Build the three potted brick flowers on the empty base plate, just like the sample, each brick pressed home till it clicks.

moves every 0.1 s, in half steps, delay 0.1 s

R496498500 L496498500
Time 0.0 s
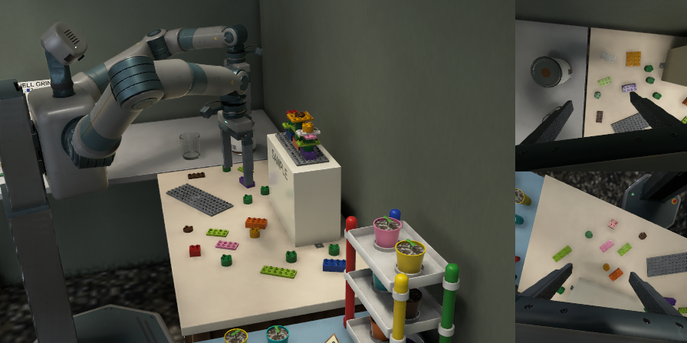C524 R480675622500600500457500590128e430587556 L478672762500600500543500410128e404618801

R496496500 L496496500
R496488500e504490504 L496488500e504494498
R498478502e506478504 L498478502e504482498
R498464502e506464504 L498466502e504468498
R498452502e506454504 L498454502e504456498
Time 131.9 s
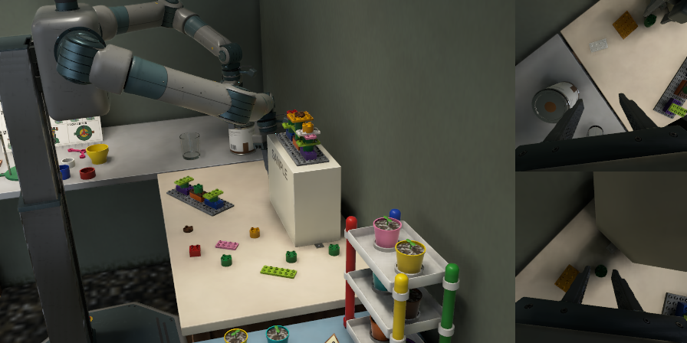C524 R510722715515598486433500426048e479631646 L472691774500600500477500403080e412592825

R498514498497506494500
R498528498492512489500
R497538496490514490500
R498538498
R499528496
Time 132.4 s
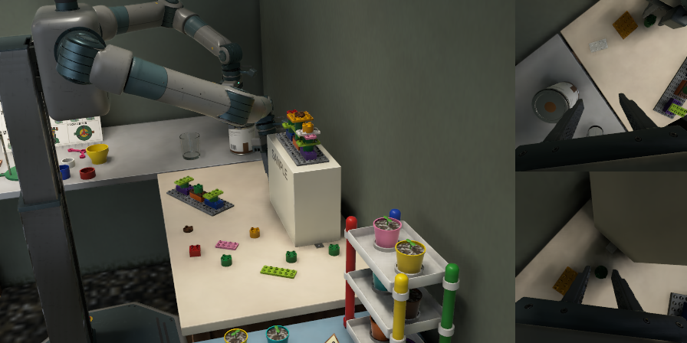C524 R510726715518597482429500429048e477633649 L472691774500600500477500403080e412592825

R498518498500502498492
R497508496
R497504496500500498460
hold
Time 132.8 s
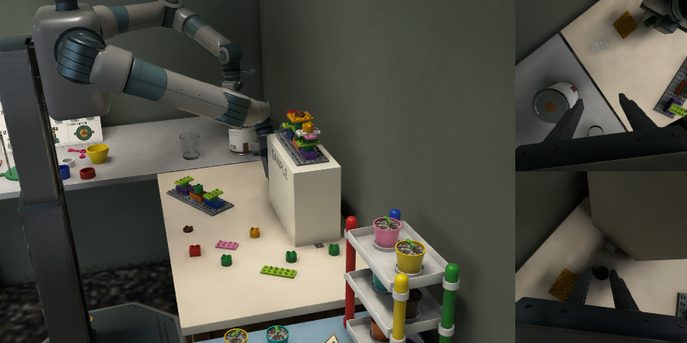C524 R510730715519596480428500431040e475635651 L472691774500600500477500403080e412592825

R498500498500500500500
hold
R500498498
R499484496e506488501
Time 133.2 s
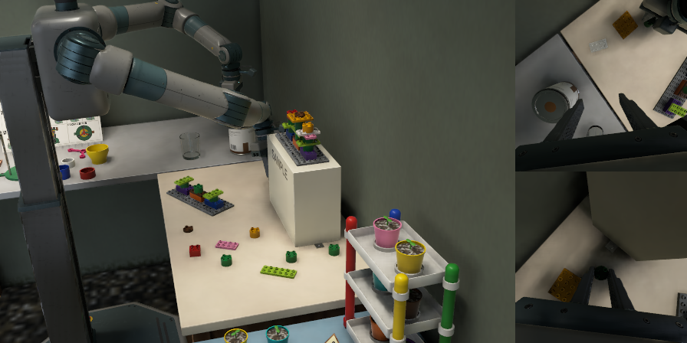C524 R510730715519596480428500431030e475635651 L472691774500600500477500403080e412592825

R497468494
R484442489
R466428480
R435428465
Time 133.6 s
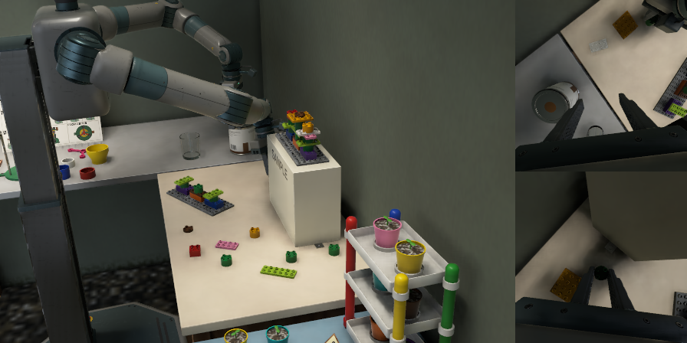C524 R509726714519596480428500431030e477633650 L472691774500600500477500403080e412592825

R408440450500502500500
R385452440
R374462433e511498435
R367468431
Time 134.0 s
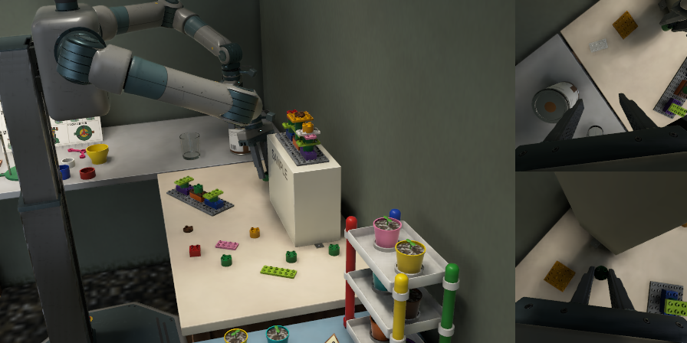C524 R498716709520596481428501431030e480630639 L472691774500600500477500403080e412592825

R365472431
R365476431
R367478431
R370486432
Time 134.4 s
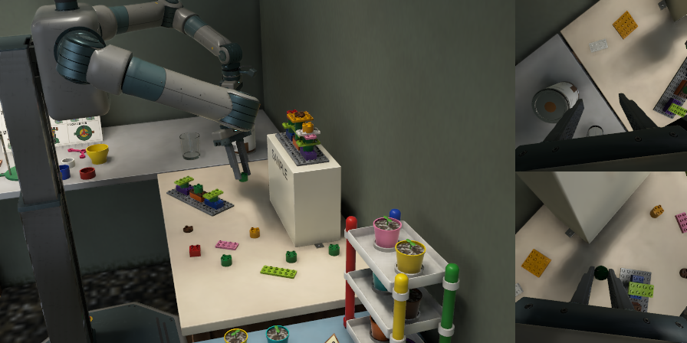C524 R477712698520596481427501431030e481630630 L472691774500600500477500403080e412592825

R378496435e494516481
R405510448e499502496
R437520465498502502500e501498504
R466520482
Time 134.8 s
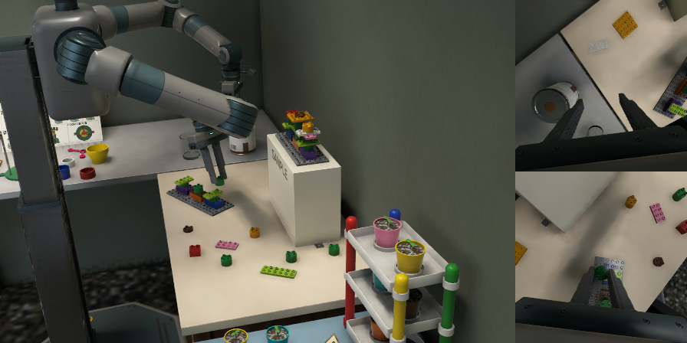C524 R459710689520596481427501431030e480633625 L472691774500600500477500403080e412592825

hold
hold
R495500497
hold
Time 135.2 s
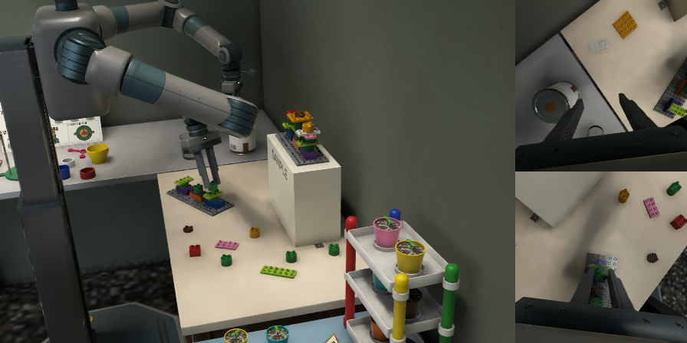C524 R455713687519596480427500432030e480633626 L472691774500600500477500403080e412592825

hold
R499508496500504500500
R499516496500508500500
R499520496500508500500
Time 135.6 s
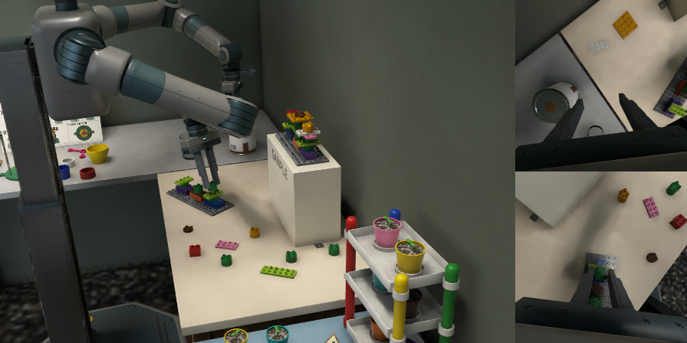C524 R455713686519596480427500432030e480634626 L472691774500600500477500403080e412592825

R498516498
R498512498
R498510498
R500514498
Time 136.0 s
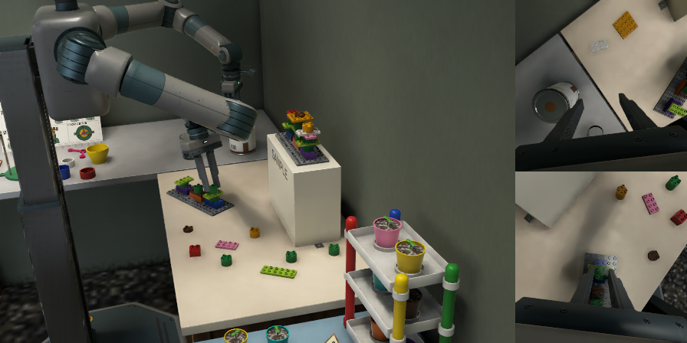C524 R455716686518596479424500435030e479635626 L472691774500600500477500403080e412592825

R500522498
R500524498500500500500
hold
R500510498
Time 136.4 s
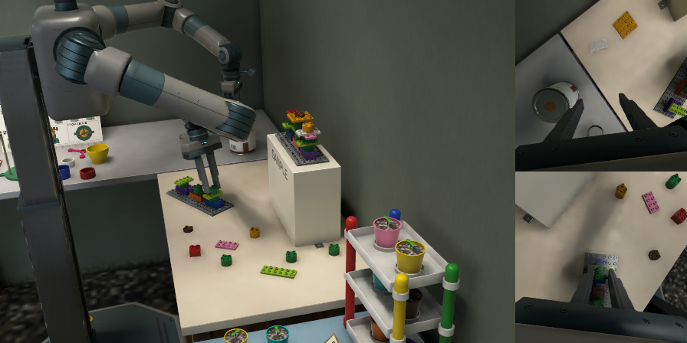C524 R455717686518596479424500435030e479636626 L472691774500600500477500403080e412592825

R500504498
R500502498
hold
hold
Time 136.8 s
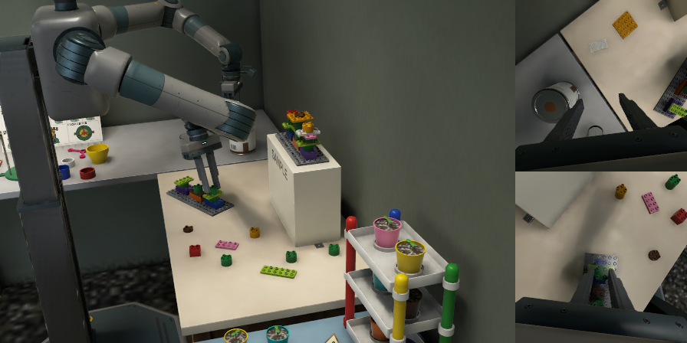C524 R455717686518596478424500435030e479636626 L472691774500600500477500403080e412592825

hold
R498498498500500500500
hold
hold
hold
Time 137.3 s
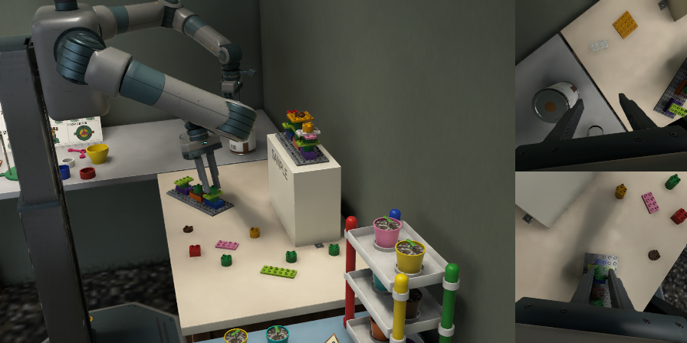C524 R455717686518596478424500435030e479636626 L472691774500600500477500403080e412592825

R498500498502498500518
hold
R500498498
R500494498
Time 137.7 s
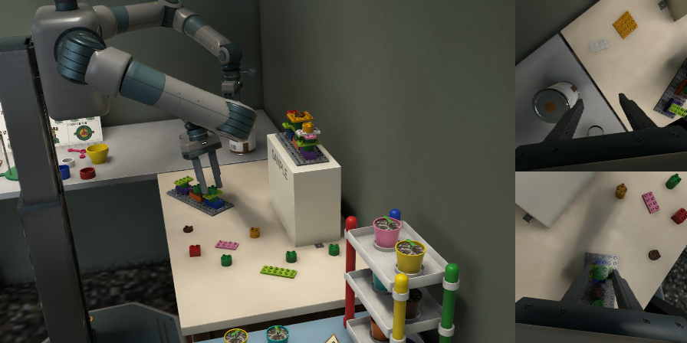C524 R454717686518596479424500435048e479636626 L472691774500600500477500403080e412592825

R501482496
R503470491
R511458474
R522452451502496502500
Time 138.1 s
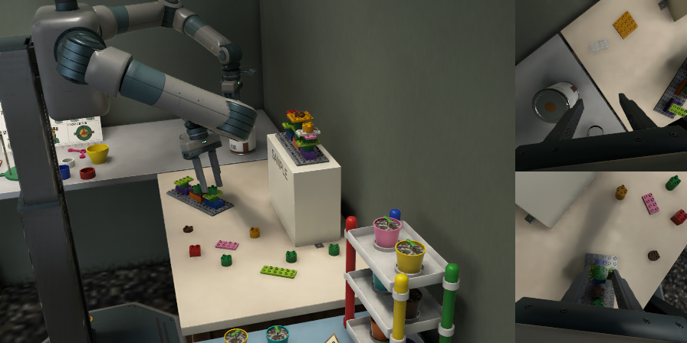C524 R455715686518596479424500435048e479635626 L472691774500600500477500403080e412592825

R538462418503492504500
R551476389505488505500
R562492371507484507500
R565502364507482507500
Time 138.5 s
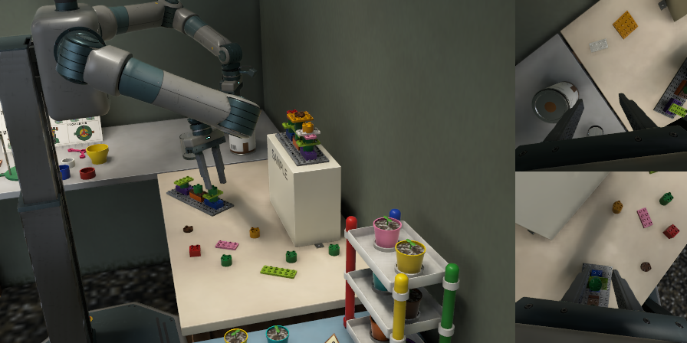C524 R460709676518597481426500432048e482629613 L472691774500600500477500403080e412592825

R566506362508480509500
R565510364508480509500
R565510364508480509500
R565510364508480509500e443440352
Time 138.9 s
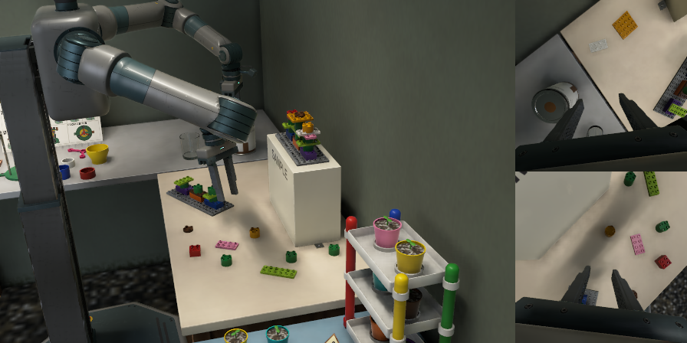C524 R470710655515598487434500425048e478621585 L472691774500600500477500403080e412592825

R564512362506480509500
R566512362506478509500
R565512364506478509500
R565514364508478509500
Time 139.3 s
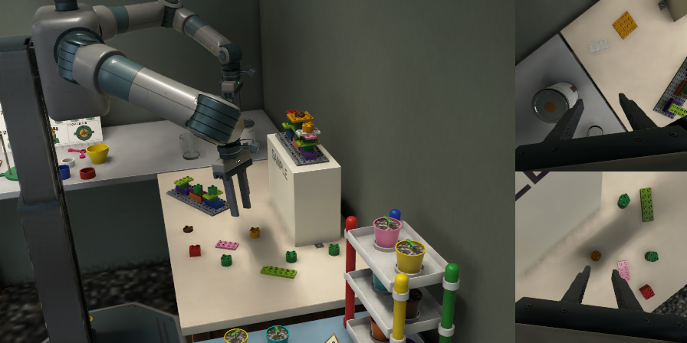C524 R481712634511599492442500418048e468612562 L472691774500600500477500403080e412592825

R565514364507480507500
R565514364505480507500
R565516364505480507500
R565518364504480509500e462478460
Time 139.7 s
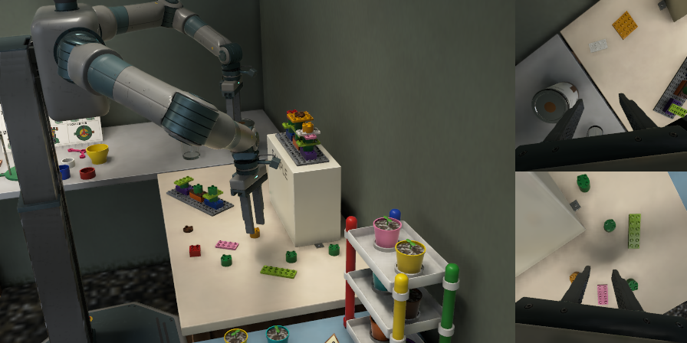C524 R491715613507600497452500412048e457606547 L472691774500600500477500403080e412592825

R564524369503482508500e475484474
R559528377503484508500
R546532404503486504500
R531530433501490504500
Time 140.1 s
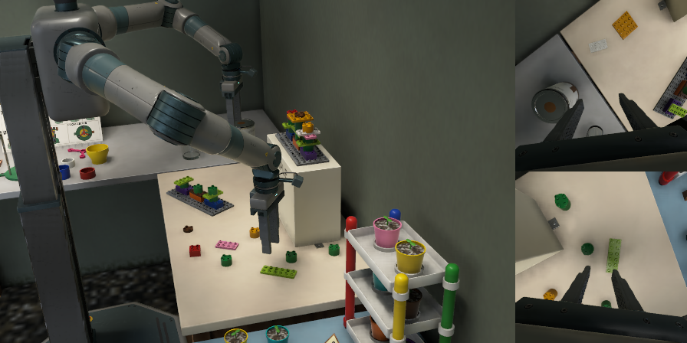C524 R501719592502600500461500408048e452603541 L472691774500600500477500403080e412592825

R514522465
hold
R501502496
hold
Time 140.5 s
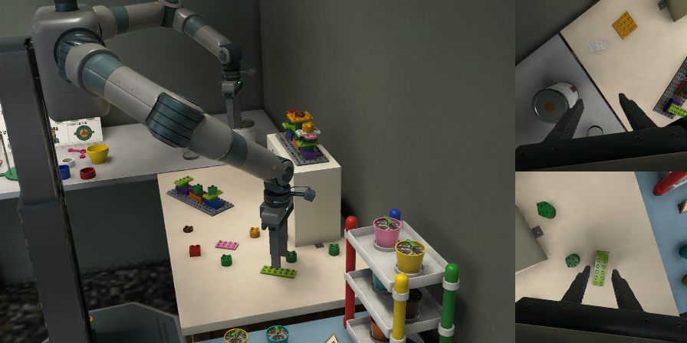C524 R505723584500600500465500406048e452604541 L473691774500600500477500403080e412592825

hold
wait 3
R497498505
hold
R497498505
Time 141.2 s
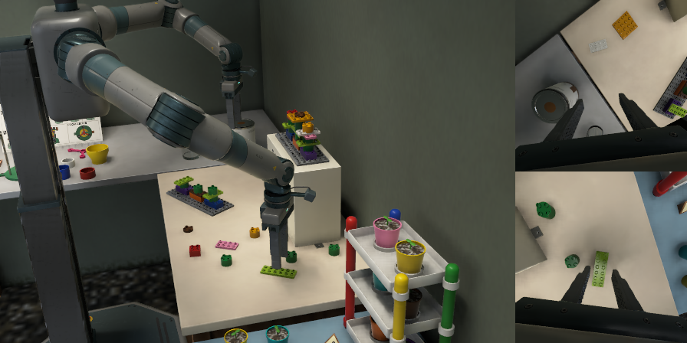C524 R506723584500600500465500406048e452604541 L473691774500600500477500403080e412592825

hold
hold
hold
R492514503
R491532506
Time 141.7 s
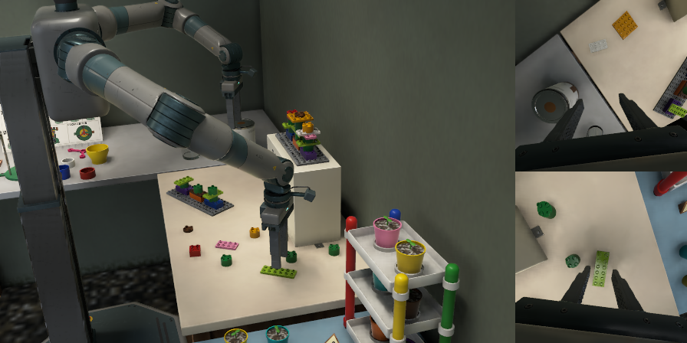C524 R506723584500600500465500406048e452604541 L472691774500600500477500403080e412592825

R489546506
R492546503
R496536503
R496522503500500498492
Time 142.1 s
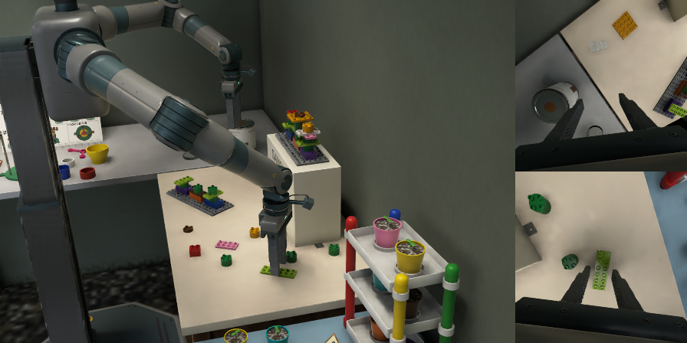C524 R504730585500600500465500406048e453607543 L473691774500600500477500403080e412592825

hold
R496502501500498500460
hold
R498498500500500500500
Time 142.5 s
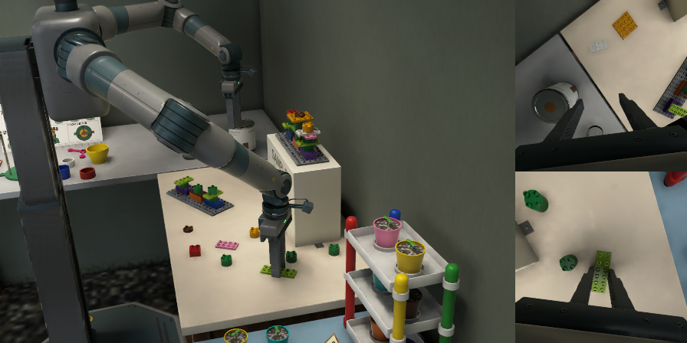C524 R504732585500600500465500406031e454609544 L472691774500600500477500403080e412592825

hold
R498496500
R498482500
R496464501
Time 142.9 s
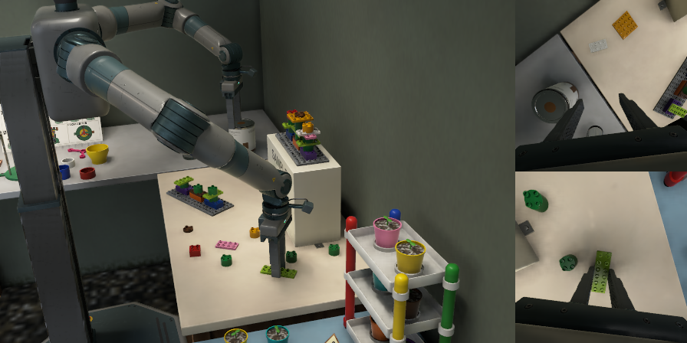C524 R504732585500600500465500406031e454609544 L473691774500600500477500403080e412592825

R489434506500502500500
R476412514500504500500
R447408532500506500500
R417422546500508500500e468462467
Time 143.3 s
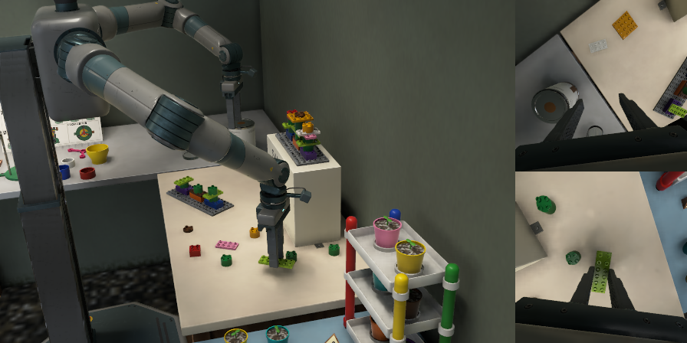C524 R503723586500600500464500407031e451605541 L473691774500600500477500403080e412592825

R389442561500510500500
R374458570500512502500
R368470577500512502500
R370476580500514502500
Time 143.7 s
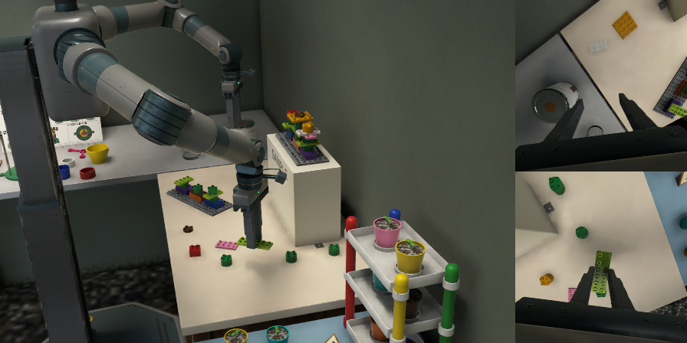C524 R487713595501600500459500409031e445601536 L472691774500600500477500403080e412592825

R374480588500514502500
R379482597500514502500
R389484607500514502500
R397486616500514502500
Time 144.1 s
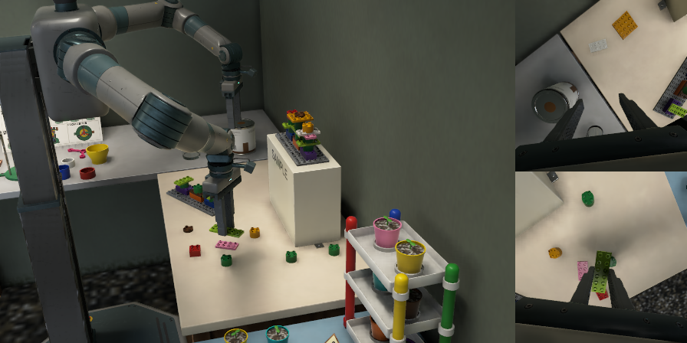C524 R467710608500600499452500412031e445603536 L472691774500600500477500403080e412592825

R406486623502514500500e577546577
R413488628502514500500
R420488632502516500500
R425490636500516500500
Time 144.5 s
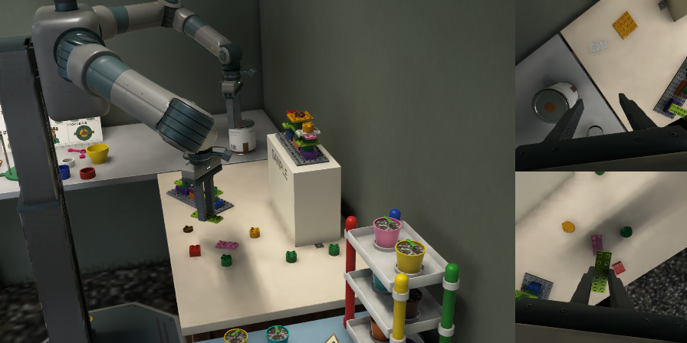C524 R453709627501600500446500416031e456610546 L473691774500600500477500403080e412592825

R432492638500516500500
R438494641500514502500
R451494645500514502500
R462494649502514502500
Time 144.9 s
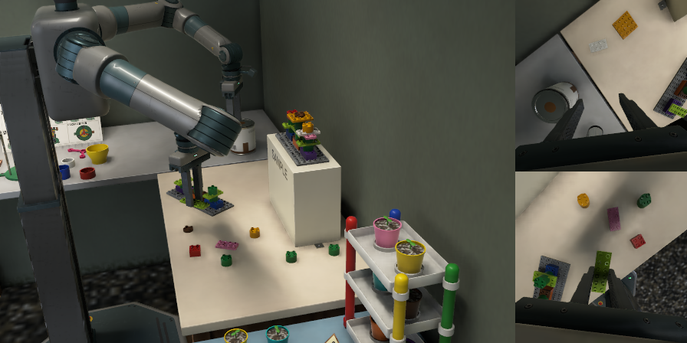C524 R443708649500600500439500421031e470622568 L472691774500600500477500403080e412592825

R477496653502514500500e548546674
R487500653502514500500
R497504653500514500500
R501508652502512500500
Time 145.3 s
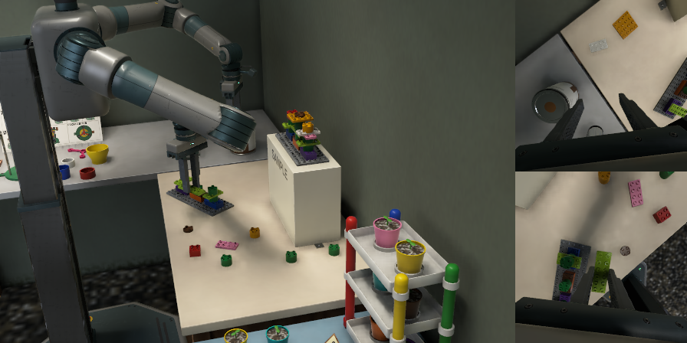C524 R440708673500600500433500426031e478630595 L472691774500600500477500403080e412592825

R504518646502512500500
R504528633502510500500
R504536601502510498500
R504538564
